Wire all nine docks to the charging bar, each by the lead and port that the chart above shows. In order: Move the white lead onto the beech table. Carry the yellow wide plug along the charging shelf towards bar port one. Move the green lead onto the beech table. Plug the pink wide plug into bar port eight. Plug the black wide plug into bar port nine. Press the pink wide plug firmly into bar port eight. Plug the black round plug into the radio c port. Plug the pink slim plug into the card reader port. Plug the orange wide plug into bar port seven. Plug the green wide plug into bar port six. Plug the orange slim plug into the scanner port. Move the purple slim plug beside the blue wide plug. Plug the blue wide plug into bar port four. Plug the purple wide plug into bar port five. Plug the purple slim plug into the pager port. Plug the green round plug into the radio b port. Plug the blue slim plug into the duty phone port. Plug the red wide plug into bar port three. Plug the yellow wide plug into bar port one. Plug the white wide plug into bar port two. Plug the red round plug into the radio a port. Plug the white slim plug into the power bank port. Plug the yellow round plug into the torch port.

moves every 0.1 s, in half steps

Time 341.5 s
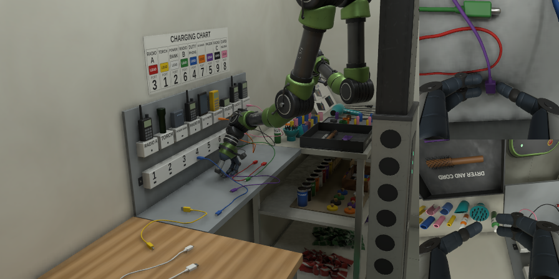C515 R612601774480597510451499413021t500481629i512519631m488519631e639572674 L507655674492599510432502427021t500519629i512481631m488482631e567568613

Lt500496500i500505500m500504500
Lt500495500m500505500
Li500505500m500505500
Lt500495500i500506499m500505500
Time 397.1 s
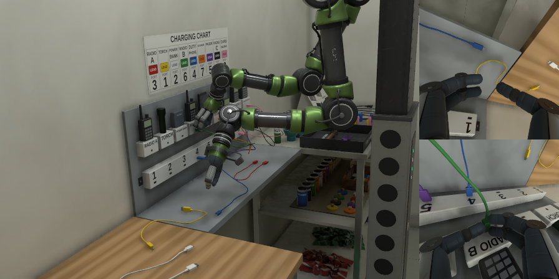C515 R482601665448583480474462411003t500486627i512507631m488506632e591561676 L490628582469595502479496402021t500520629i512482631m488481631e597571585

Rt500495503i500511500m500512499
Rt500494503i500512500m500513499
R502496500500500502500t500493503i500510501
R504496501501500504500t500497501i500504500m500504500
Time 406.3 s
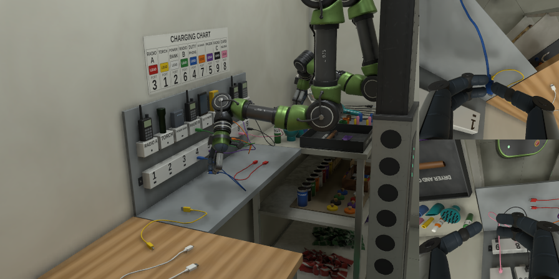C515 R596601745480597511451500413021t500481630i512519630m488518630e656568663 L495621605473596499508502400005t500512628i512491630m488489631e586572586

L523382597504568511500
L528390604506568509500t500494497i500505497m500508495
L534400611508564509500t500493497
L539410617509560506500
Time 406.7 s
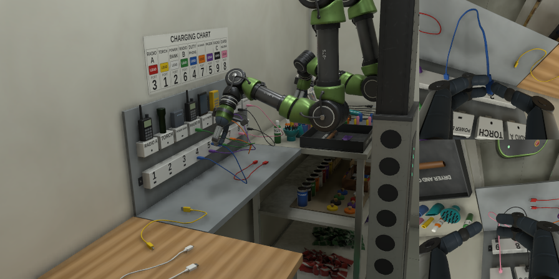C515 R596601745480597511451500413021t500481630i512519630m488518630e656568663 L499602623470594513469503405004t500511628i512491630m488489631e588572583

L546424623513552503500t500492496i500505497m500510494
L550436631513546501500
L553454636512538498500
L554474640511532494500
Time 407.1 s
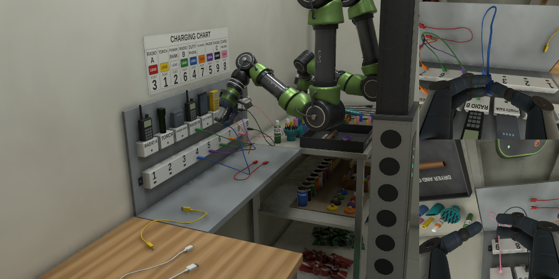C515 R596601745480597511451500413021t500481630i512519630m488518630e656568663 L507590645474593527443508418004t500511628i512491630m488489631e584573586

L548500643508526488500
L534526644503520483500
L504548634498512480500
L472562620496504480500
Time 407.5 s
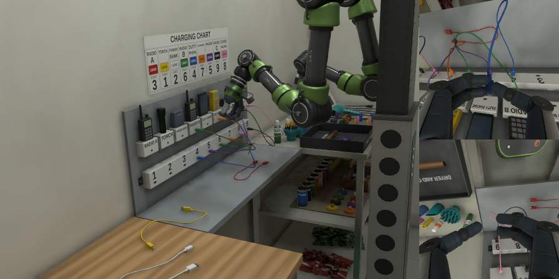C515 R596601745480597511451500413021t500481630i512519630m488518630e656568663 L513593669485594531434514426004t500511628i512491630m488489631e575572598

L448560591494496483500
L436550565496490489500
L441534539496488493500
L455520520499490496500
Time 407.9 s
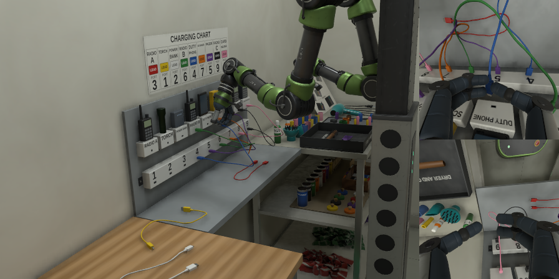C515 R596601746480597511451500413021t500481630i512519630m488518630e656568663 L505602682492596528437516424004t500511628i512491630m488489631e566568612

L475510507
L490504502t500494497
Lt500495498i500503498m500508494
hold
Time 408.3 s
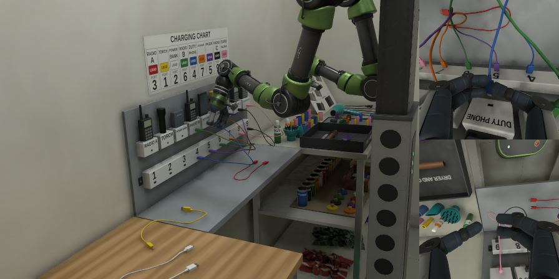C515 R596601745480597511451500413021t500481630i512519630m488518630e656568662 L500604684492596527440517422004t500511628i512491630m488489631e564567614

hold
hold
L492492500510498490500
L484486503520496479500
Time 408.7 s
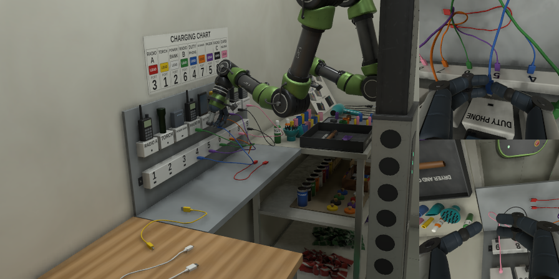C515 R596601745480597511451500413021t500481630i512519630m488518630e656568663 L500603685494595530441521422004t500511628i512491630m488489631e563567614

L478482505527496472500
L480486504525496474500
L485490505
L491496504509498492500
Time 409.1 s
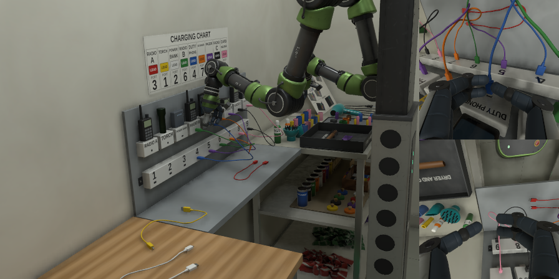C515 R596601745480597511451500413021t500481630i512519630m488518630e656568663 L497601686506591541446537424004t500511628i512491630m488489631e559566614

L495500503
hold
L500500500
Li500504498m500509494
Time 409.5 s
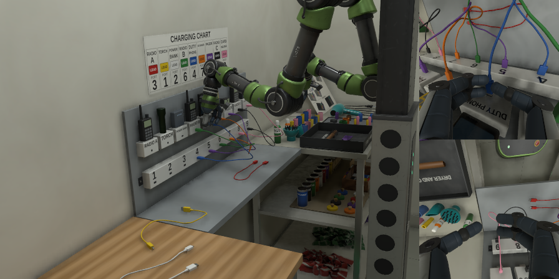C515 R596601745480597511451500413021t500481630i512519630m488518630e656568663 L496601686507590542447539425004t500511629i512491630m488489631e558565614

hold
hold
L500498500500502500500t500491495i500506497m500512492
L500496500498504500500t500490494i500508496m500513491
L498496500496506503500
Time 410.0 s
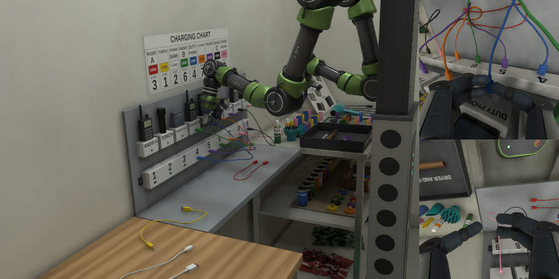C515 R596601745480597511451500413021t500481630i512519630m488518630e656568663 L496601686507591542446539425004t500511629i512491630m488489631e558565614

Lt500489494m500514491
L496496501502502500500
L495496503507502496500
L493496504505500497500
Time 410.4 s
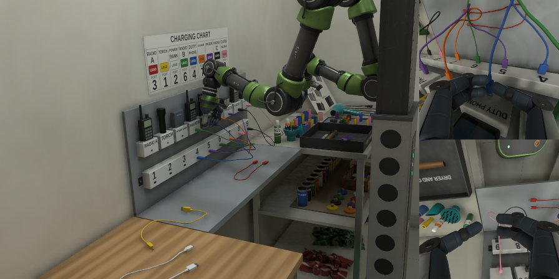C515 R596601745480597511451500413021t500481630i512519630m488518630e656568663 L496601687509590542445540426004t500511629i512491630m488489631e557565615

L493496504500500502500
hold
hold
hold
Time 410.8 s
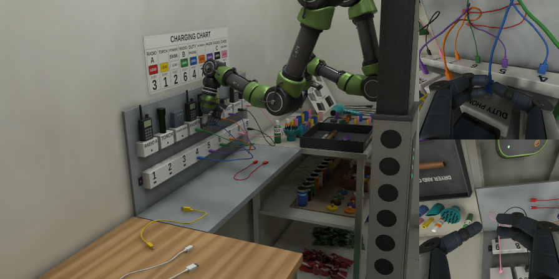C515 R596601745480597511451500413021t500481630i512519630m488518630e656568663 L496601687508591542445539426004t500511629i512491630m488489631e557565615

L493496504496500503500t500487491i500510494m500515489
L493496504495500505500t500484489i500512493m500517487
L491496504502500500500m500518487
L491496504509500496500
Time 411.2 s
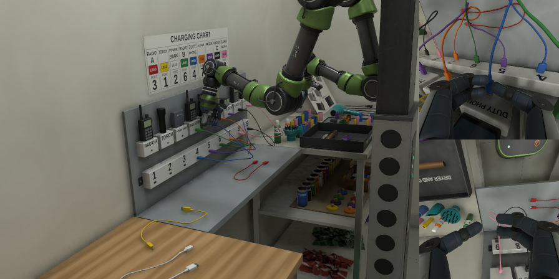C515 R596601745480597511451500413021t500481630i512519630m488518630e656568663 L496601687507591540445537425004t500511629i512491630m488489631e557565615

L489496504505500497500
L489496506497500505500
L487496507495500505500
L487496507500500502500
